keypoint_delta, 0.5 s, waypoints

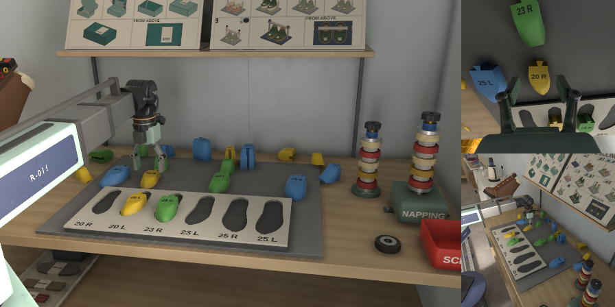R -254 479 1117, 0 100 0, 96 0 -28, 67. Base. Camera 532, -1 37 93, 100 2 0

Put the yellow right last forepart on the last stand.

R502522500 B500500500
